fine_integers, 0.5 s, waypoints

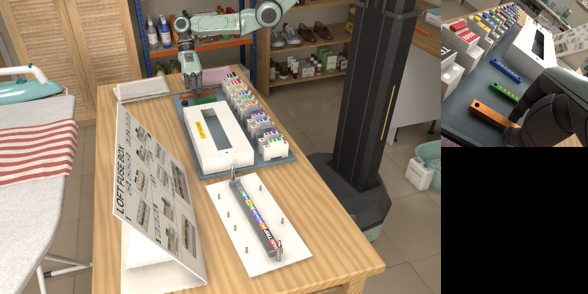R 654 -159 28, 1 4 -100, 23 97 4, 0, tips 20 43 148, 21 71 150, 8 52 80, -13 50 71. Base. Camera 1088 1143 735, -30 -75 -59, -91 41 -5
65408,-15857,2824,3605,31161,596,0,1955,4302,14802,2139,7070,14966,816,5248,8016,-1342,4951,7129,0,0,0

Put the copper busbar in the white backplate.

65594,-11022,7121,7532,30371,675,0,2071,5512,14410,2330,5849,14517,817,5350,7663,-1343,5103,6766,0,0,0
